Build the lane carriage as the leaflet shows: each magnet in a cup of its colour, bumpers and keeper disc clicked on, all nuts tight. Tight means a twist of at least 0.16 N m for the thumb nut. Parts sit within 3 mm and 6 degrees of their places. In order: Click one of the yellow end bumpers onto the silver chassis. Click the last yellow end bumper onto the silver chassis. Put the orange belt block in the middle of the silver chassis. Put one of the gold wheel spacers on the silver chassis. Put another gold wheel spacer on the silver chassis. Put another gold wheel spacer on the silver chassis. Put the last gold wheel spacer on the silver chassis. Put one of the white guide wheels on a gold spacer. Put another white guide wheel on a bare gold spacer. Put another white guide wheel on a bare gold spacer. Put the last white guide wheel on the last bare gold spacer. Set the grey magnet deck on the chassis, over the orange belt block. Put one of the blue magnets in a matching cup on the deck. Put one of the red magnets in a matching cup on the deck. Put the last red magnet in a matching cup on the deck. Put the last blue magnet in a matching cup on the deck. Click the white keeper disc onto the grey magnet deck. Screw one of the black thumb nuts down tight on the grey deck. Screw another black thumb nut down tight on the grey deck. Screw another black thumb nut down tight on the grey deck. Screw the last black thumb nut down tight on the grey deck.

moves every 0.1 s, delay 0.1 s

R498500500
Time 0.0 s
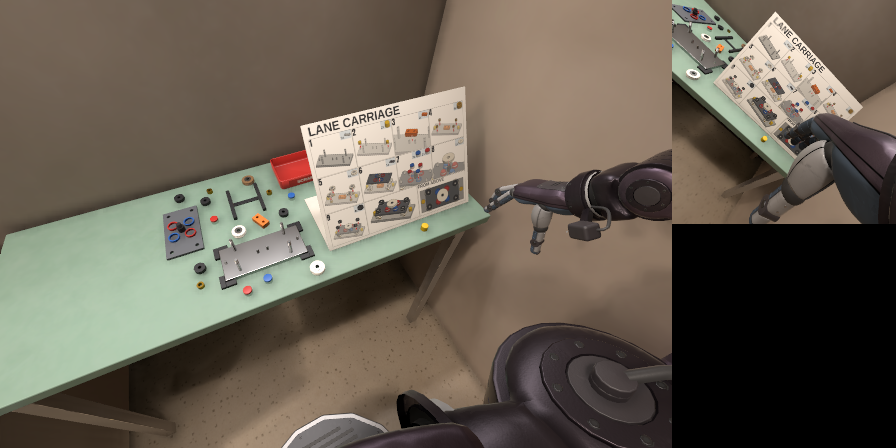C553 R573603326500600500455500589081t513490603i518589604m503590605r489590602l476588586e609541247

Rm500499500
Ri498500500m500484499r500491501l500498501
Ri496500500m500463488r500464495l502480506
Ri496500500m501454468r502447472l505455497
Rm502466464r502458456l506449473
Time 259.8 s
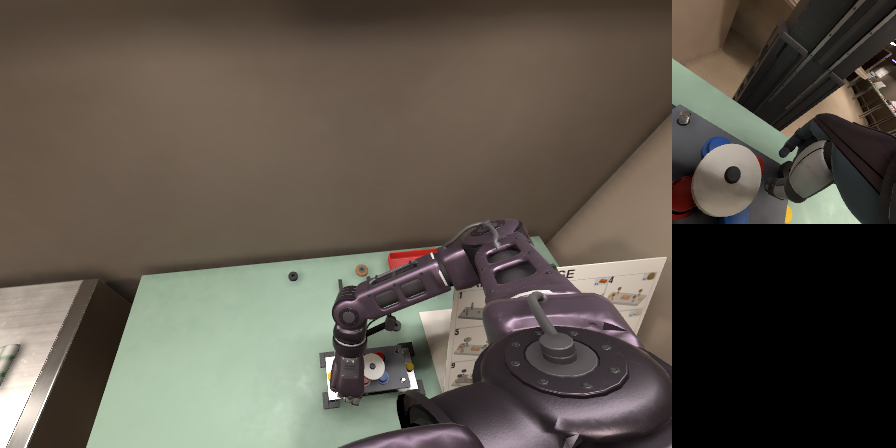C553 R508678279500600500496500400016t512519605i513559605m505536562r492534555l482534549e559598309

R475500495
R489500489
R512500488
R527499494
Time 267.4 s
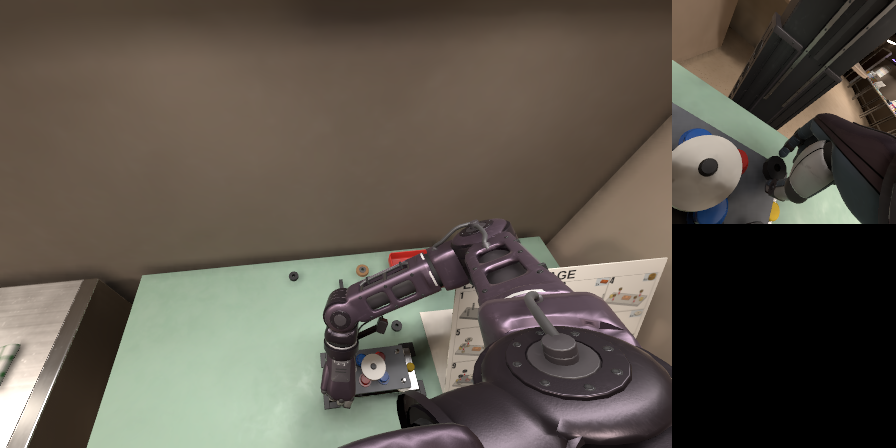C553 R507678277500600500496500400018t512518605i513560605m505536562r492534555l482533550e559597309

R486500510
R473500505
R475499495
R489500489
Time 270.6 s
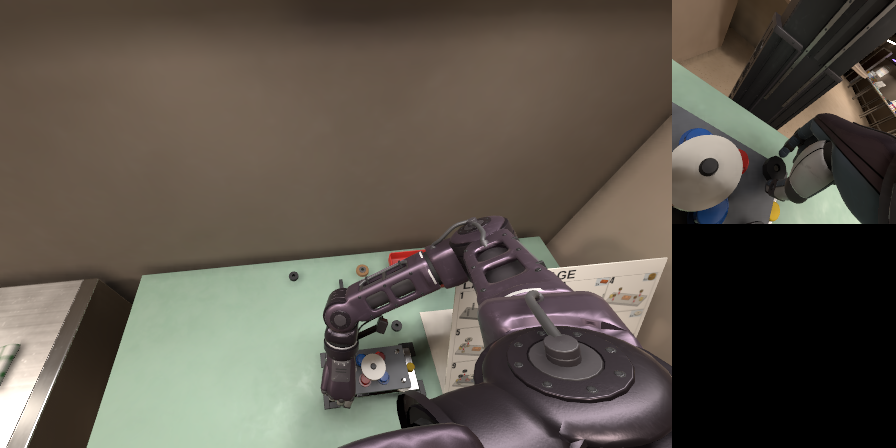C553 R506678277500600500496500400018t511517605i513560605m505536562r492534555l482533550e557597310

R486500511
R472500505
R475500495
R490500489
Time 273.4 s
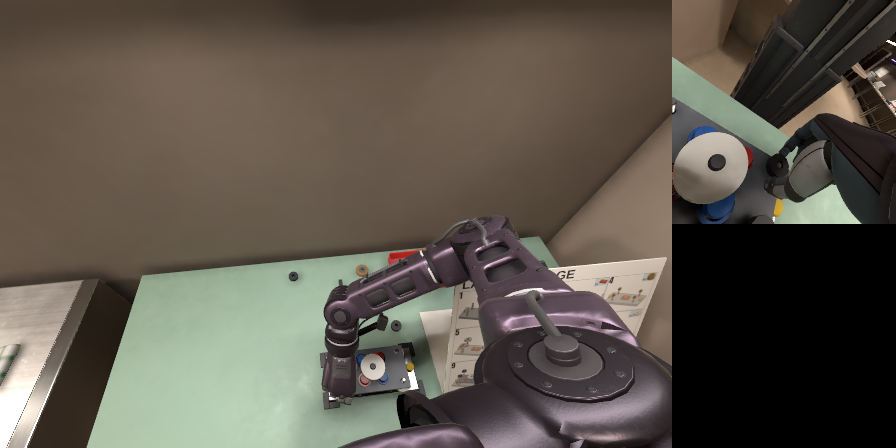C553 R504678279500600500496500400016t513519605i513560605m505536562r492534555l482533550e556598310

R489500497
R494500493
R510500493
R524500497
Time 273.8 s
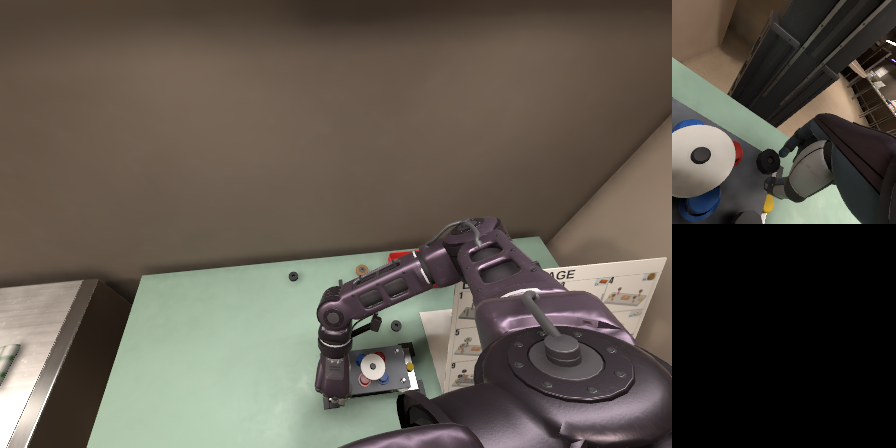C553 R501678277500600500496500400016t513519605i513560605m505536562r492534555l482533550e555599310

R522500504
R509500510
R487500511
R472500505
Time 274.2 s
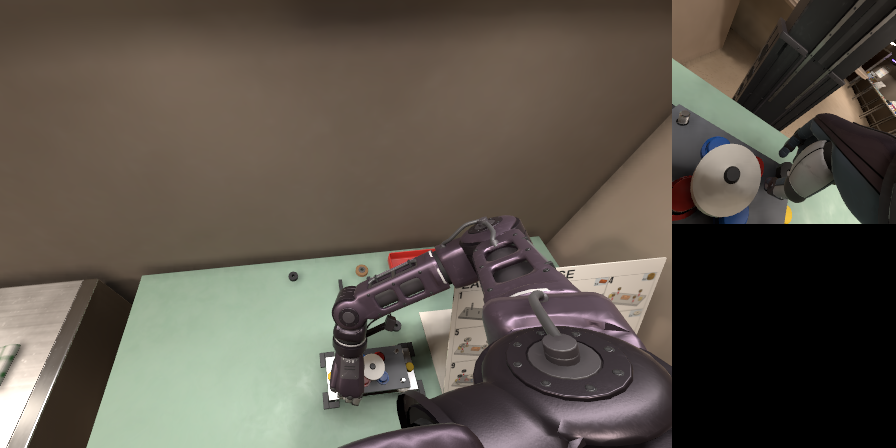C553 R507678280500600500496500400016t513519605i513560605m505536562r492534555l482533550e557597310

R475499495
R489499489
R512500488
R526500494
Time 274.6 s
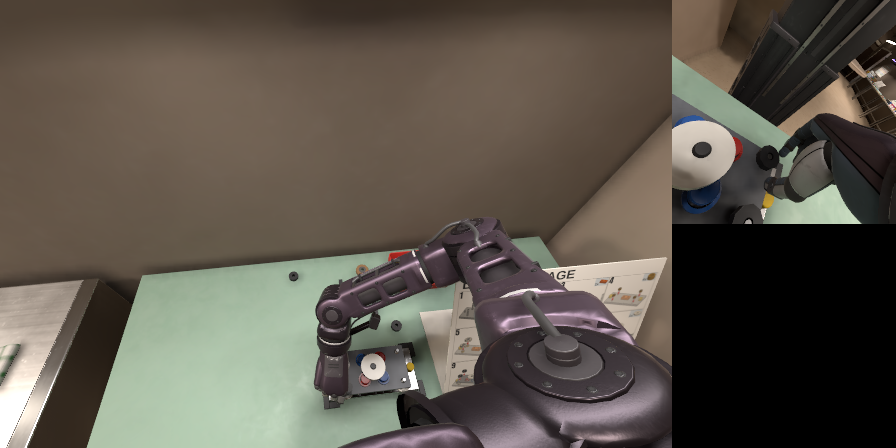C553 R501678277500600500496500400016t513519605i513560605m505536562r492534555l482533550e555599310

R522500504
R508500511
R486500510
R473500505e480507508
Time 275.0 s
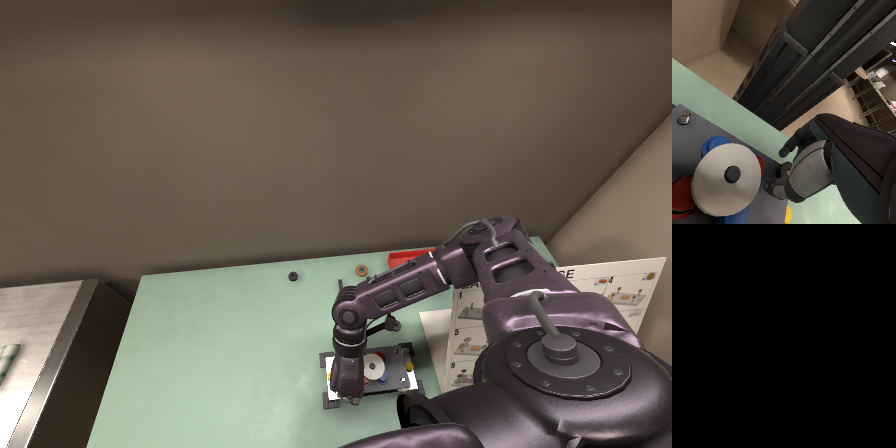C553 R507678280500600500496500400016t513519605i513560605m505536562r492534555l482533550e557598310

R476499495
R489499489
R511499489
R526500494
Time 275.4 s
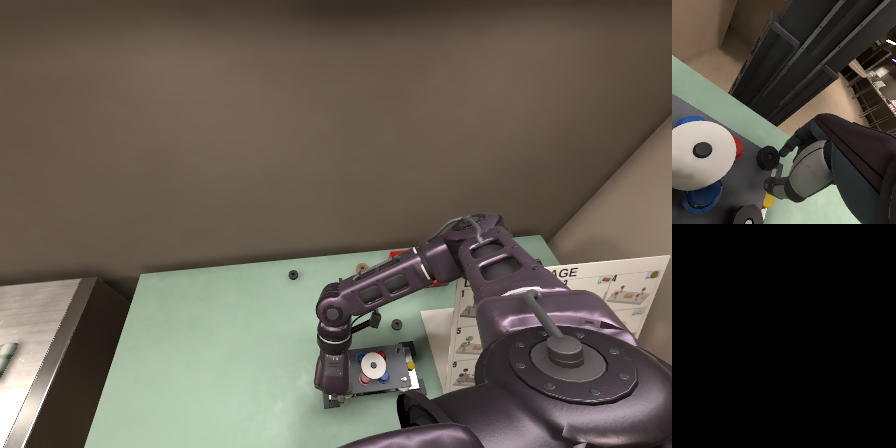C553 R501676277500600500496500400016t513519605i513560605m505536562r492534555l482533550e555598311

R522500504
R508500510
R486500511
R473500505
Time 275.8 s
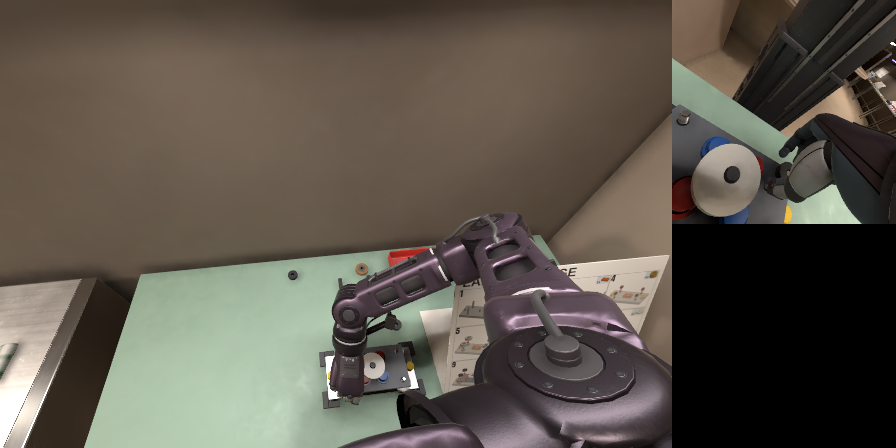C553 R507676280500600500496500400016t513519605i513560605m505536562r492534555l482533550e557596311

R476500495
R489500489
R511500488
R526499494
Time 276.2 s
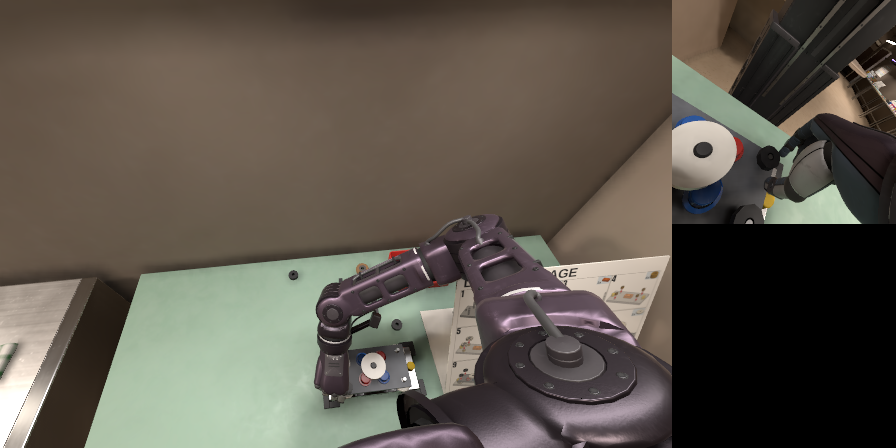C553 R501677278500600500496500400016t513519605i513560605m505536562r492534555l482533550e554598311

R523500504
R508500511
R486500510
R472500505e477504506
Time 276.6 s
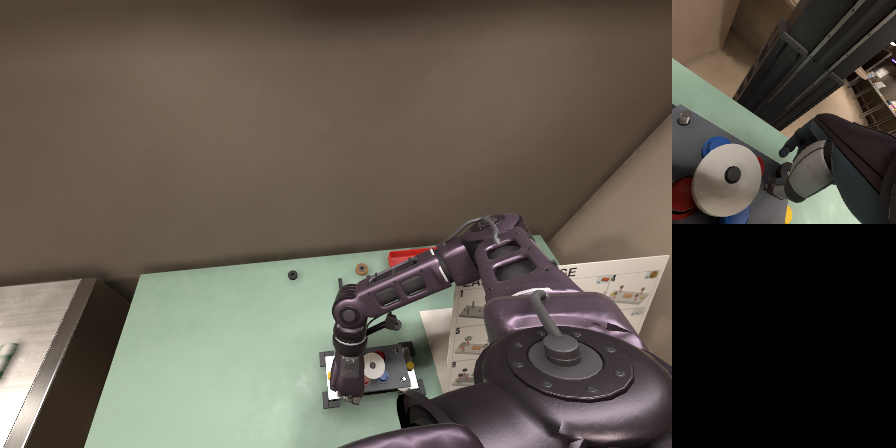C553 R508677279500600500496500400016t513519605i513560605m505536562r492534555l482533550e559596310

R476500495
R489500489
R511500488
R526499493
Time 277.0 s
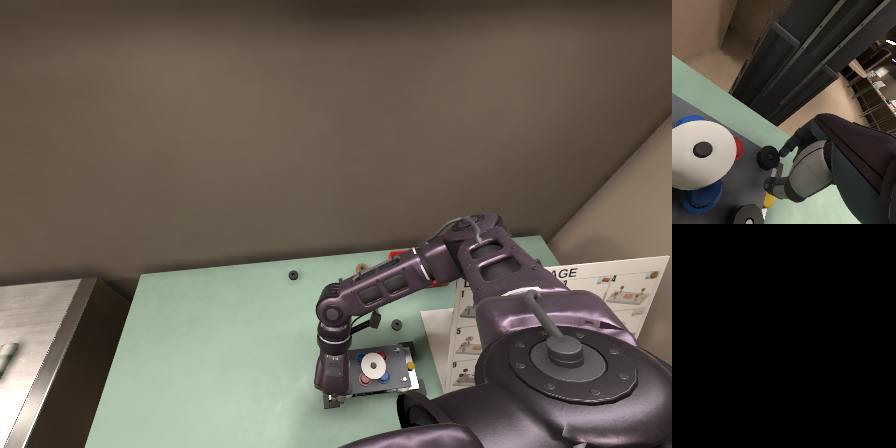C553 R502677277500600500496500400016t513519605i513560605m505536562r492534555l482533550e555598311

R522499500
R509500504
R493500505
R485500503
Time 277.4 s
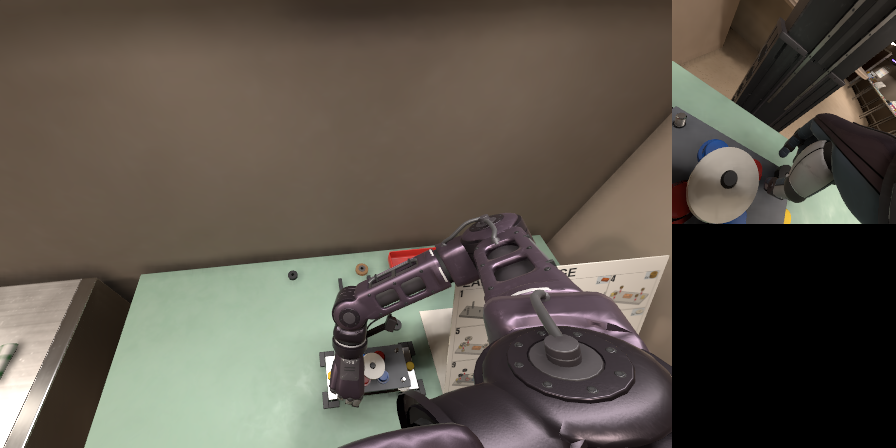C553 R507677278500600500496500400016t513519605i513560605m505536562r492534555l482533550e558596311

R488500501
R495500500
hold
hold
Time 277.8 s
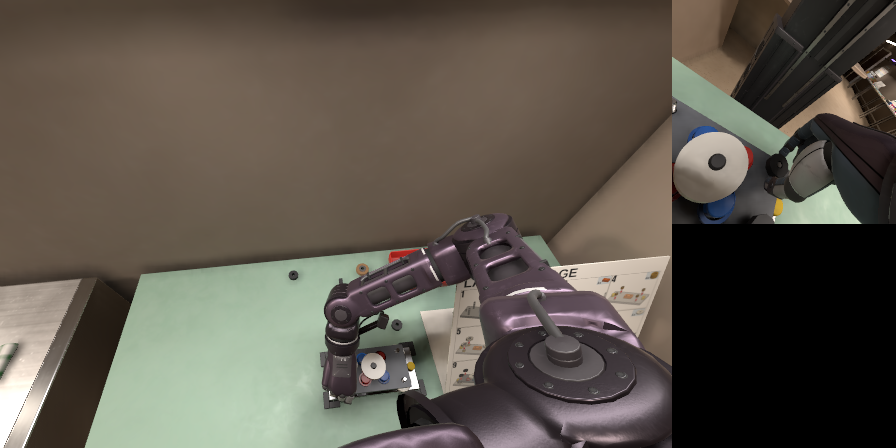C553 R505677279500600500496500400016t513519605i513560605m505536562r492534555l482533550e557597311

Rt500505500
hold
Rt500505500
Rt500505500
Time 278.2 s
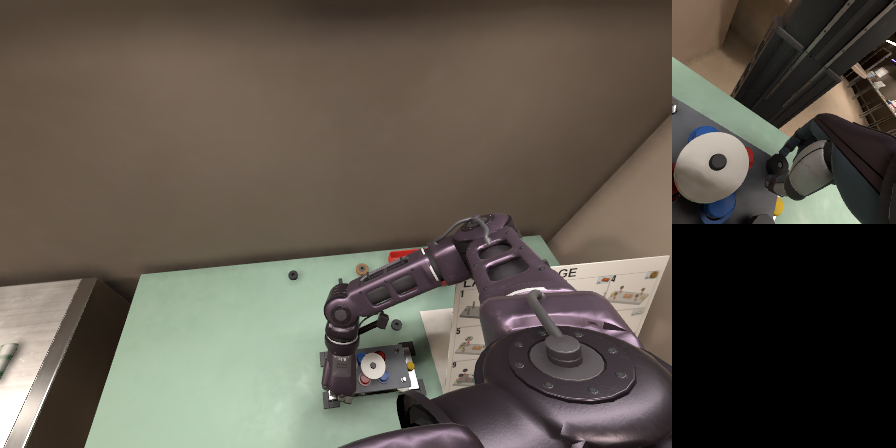C553 R504677279500600500496500400013t513523605i513560605m505536562r492534555l482533550e556597311

Rt500507498i500492498
Rt502520492i503478493m500500498r500500498l500501499
Rt504532484i506467485m500500497l500500498
Rt504534482i506465483r500500498
R499500499500504500500m500500497r500500498l501500498
R499500499500510500500r500500498l501500498
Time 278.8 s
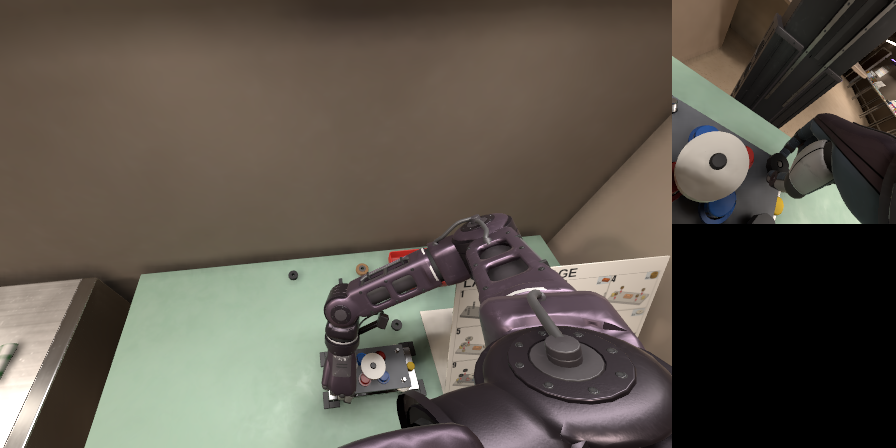C553 R504677279500600500496500400008t514526604i512557605m505536559r492534553l482533548e556597311

R500500499500515500500i506465482m500500497r500500498
R500500499501517500500r500500498l500500498
R499500499501517500500
R499500499500518500500m500500498r500500498l500500498
